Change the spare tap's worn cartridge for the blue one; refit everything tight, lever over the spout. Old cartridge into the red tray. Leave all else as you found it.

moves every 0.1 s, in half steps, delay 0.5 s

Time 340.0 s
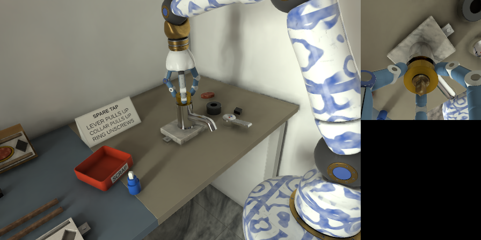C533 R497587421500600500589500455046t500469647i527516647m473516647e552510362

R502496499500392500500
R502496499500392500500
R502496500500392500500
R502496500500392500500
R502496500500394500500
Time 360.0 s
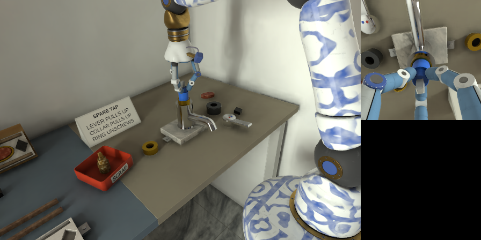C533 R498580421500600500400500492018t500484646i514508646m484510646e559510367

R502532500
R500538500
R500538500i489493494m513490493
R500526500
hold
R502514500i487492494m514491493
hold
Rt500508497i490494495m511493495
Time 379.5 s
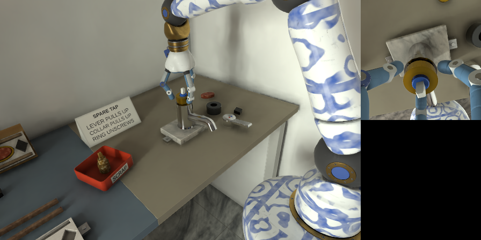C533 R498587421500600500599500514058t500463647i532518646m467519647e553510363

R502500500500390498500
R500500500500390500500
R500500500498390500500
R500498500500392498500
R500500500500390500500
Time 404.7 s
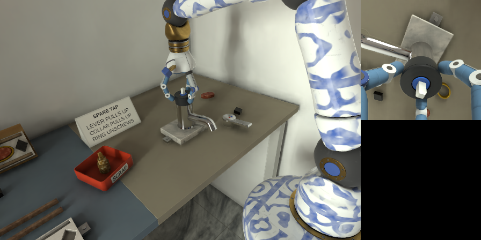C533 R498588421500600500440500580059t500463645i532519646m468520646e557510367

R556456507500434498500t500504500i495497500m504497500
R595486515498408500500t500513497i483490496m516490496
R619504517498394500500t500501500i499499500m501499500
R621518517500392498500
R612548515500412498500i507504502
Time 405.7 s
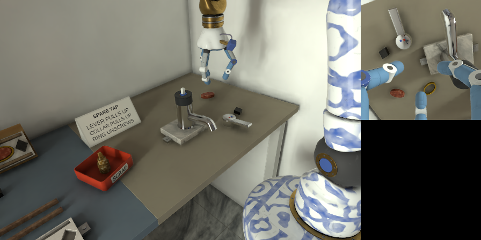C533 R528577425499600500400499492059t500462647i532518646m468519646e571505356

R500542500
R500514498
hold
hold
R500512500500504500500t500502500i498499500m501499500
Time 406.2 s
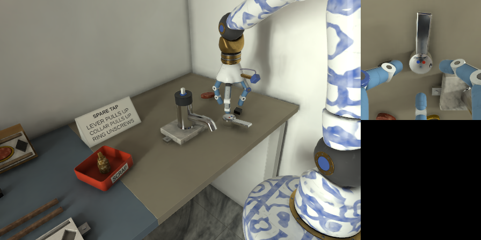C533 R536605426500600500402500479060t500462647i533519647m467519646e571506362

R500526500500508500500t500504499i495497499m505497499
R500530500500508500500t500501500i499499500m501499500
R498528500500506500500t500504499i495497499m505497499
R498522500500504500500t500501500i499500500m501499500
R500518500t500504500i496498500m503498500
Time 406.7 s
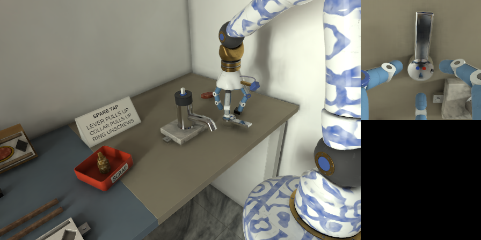C533 R536608426500600500402500480060t500462647i533519647m467519646e570506363

R500510500t500504501m503498501
Ri497498501
Rt500505500i497498500m501500500
Rt500506500i496498500m499501500
Rt500501500i496498500
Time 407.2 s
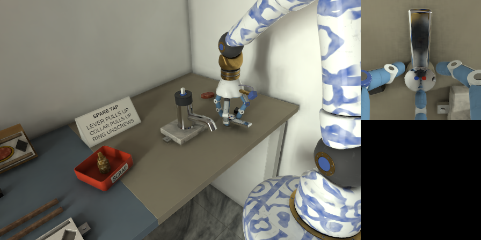C533 R536615426500600500401500485050t500466646i529516646m471516646e569508366

Rt500507497i491494496m511493496
Rt500515494i481488491m522487491
Rt500522490i474484485m529483485
R500498500t500522490
R500488500
R500474500m526484486
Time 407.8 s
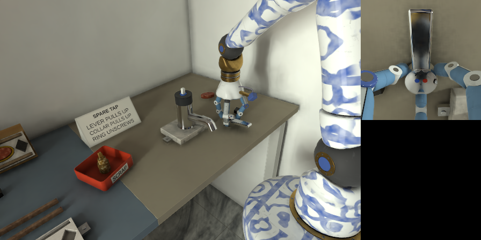C533 R536615426500600500401500485045t500471647i525515647m472517647e569508366

R500444500
R500414500
R500388500
R496376499500498500500
R480376497498496500500
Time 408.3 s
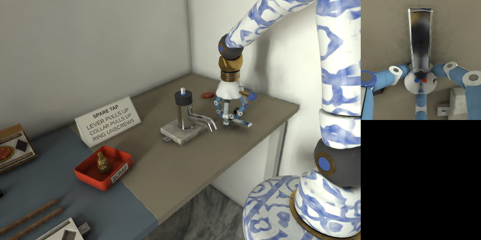C533 R536614426500600500401500485041t500472646i524514646m475515646e569507365

R456388493498496500500
R422420491500496500500
R396452487500496500500
R378480485500496500500
R378494485500496500500
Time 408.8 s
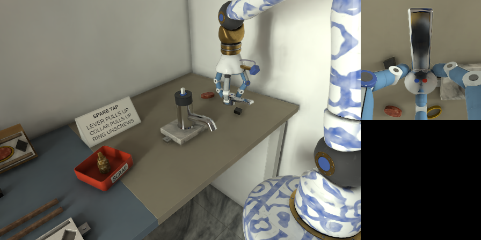C533 R535587426500600501401500484041t500472646i524514646m475515646e572504355

R400504486
R433512490500498502500
R466508496
R488502499
hold
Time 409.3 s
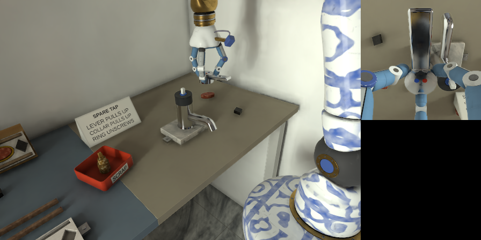C533 R510572422500600500402501480040t500472646i524514646m475515646e563508363

hold
R504502501
R506504501
R506508501
R502514500
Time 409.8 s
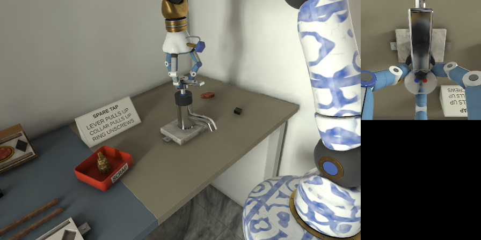C533 R497574421500600500402500479040t500472646i524514646m475515646e559510367

R500516500
R500516500
hold
R502502500
hold
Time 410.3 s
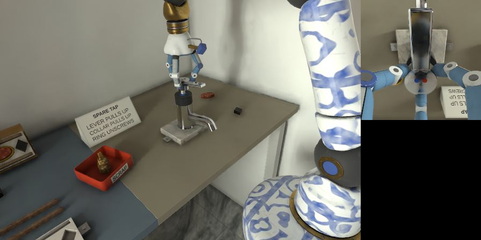C533 R498576421500600500402500479040t500472646i524514646m475515646e559510367

hold
R502510500t500529485i465480476m535478477
R502522500t500532483i462479473m538476474
R500528500i462478472m538476473
R500532500
R500532500t500531483m539477473
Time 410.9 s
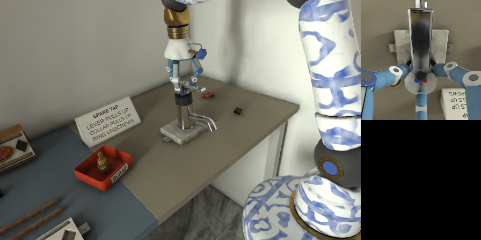C533 R498578421500600500402500479040t500473646i524514646m475515646e559510367

Ri463478474
hold
hold
R500516502
R500504502
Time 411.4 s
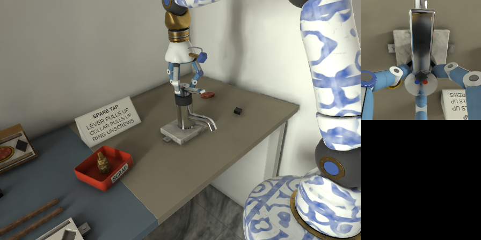C533 R498581421499600501402499479039t500474645i523515645m474515645e559509367

R500498500
R502494500
R502494500
hold
hold
R500496500t500517493i479487490m522487490
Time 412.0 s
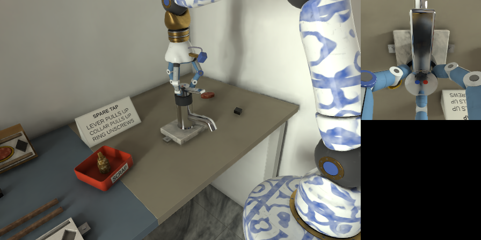C533 R498580421500600500402500479040t500474645i523515645m475516646e559510367

R500498500t500500499i499500500m501500500
Rt500499500i500501500m499500500
Rt500499500i501501500m499501500
Rt500499500i501500500m499500500
Rt500498500i501501500m499501500
Rt500492500i507503500m494503500
R502496500t500496501i504501500m497501500
R502476500t500492501i507503500m494503500
R500450498t500491500i508504500m493503500
R506418491t500492500
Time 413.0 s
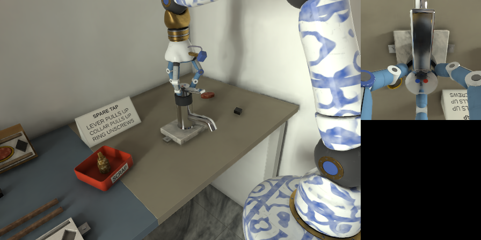C533 R498580421500600500402500479046t500470646i526517646m472517646e559510367

R513398487t500495500
R519408480
R520434476
R514466485
hold
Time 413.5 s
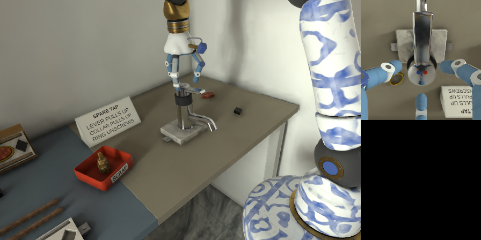C533 R499569420500600500402500479068t500458646i536521646m464521646e560509366

R500500500
hold
hold
hold
hold
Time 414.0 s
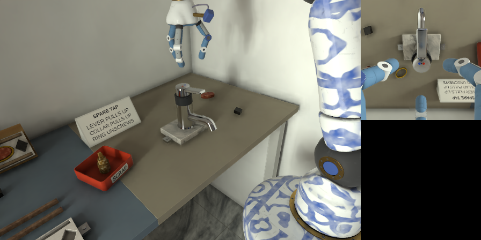C533 R502555416500600500402500479071t500456646i538522646m462522646e562508362

hold
hold
hold
hold
hold
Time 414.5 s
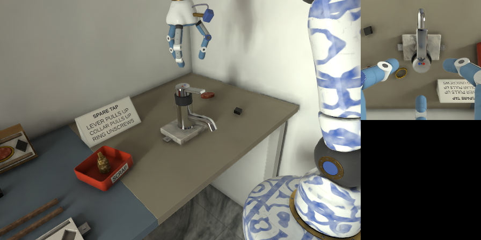C533 R502555416500600500402500479071t500456646i538522646m462522646e562508362

hold
hold
hold
hold
hold
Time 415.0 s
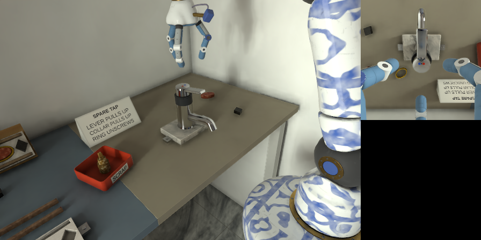C533 R502555416500600500402500479071t500456646i538522646m462522646e562508362

done
